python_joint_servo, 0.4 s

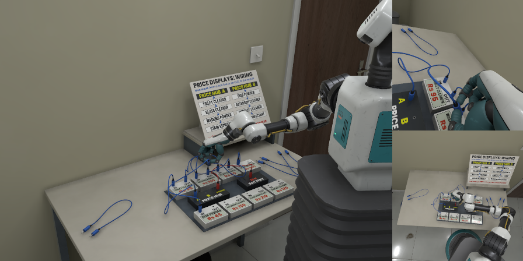R joints -21 52 121 24 -48 52, 412 -370 133, 19 19 -96, 96 -26 14, 2, tips 18 34 106, 18 58 108, 7 45 63, -10 43 56, -22 42 51. Torso joints 430. Base. Camera 573 952 899, -7 -90 -42, -100 7 2
arm.servo_j([-0.363, 0.907, 2.118, 0.412, -0.845, 0.912])
arm.gripper.move(0.002)
arm.move_thumb(0.018, 0.034, 0.106)
arm.move_index(0.018, 0.058, 0.108)
arm.move_middle(0.007, 0.045, 0.063)
arm.move_ring(-0.010, 0.043, 0.056)
arm.move_little(-0.022, 0.042, 0.051)
torso.move(0.430)
base.move(0.000, 0.000, 0.000)

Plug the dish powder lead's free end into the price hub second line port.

arm.servo_j([-0.364, 0.911, 2.117, 0.412, -0.843, 0.914])
arm.gripper.move(0.000)
arm.move_thumb(0.018, 0.040, 0.104)
arm.move_index(0.019, 0.054, 0.106)
arm.move_ring(-0.010, 0.043, 0.055)
arm.move_little(-0.021, 0.042, 0.051)
base.move(-0.002, -0.001, -0.017)
